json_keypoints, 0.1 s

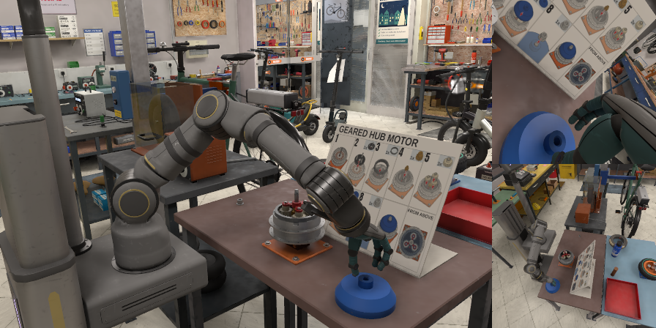R 352 -415 77, 0 0 -100, 99 -17 0, 42, tips 12 12 104, 18 67 105, 3 67 105. Base. Camera -260 -860 520, 57 77 -29, 80 -60 -4
{"arm": {"points": [352.5, -415.7, 196.6, 321.3, -409.8, 76.8, 382.8, -420.5, 76.5], "thumb": [12.3, 11.9, 104.1], "index": [17.7, 66.6, 105.0], "middle": [3.2, 67.0, 104.9]}, "base": [0.0, 0.0, 0.000]}

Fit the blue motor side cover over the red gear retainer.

{"arm": {"points": [352.1, -414.7, 169.3, 320.9, -409.0, 49.4, 382.3, -419.7, 49.2], "thumb": [12.4, 11.5, 104.1], "index": [17.7, 66.9, 105.0], "middle": [3.3, 67.3, 104.9]}, "base": [0.0, 0.1, 0.001]}
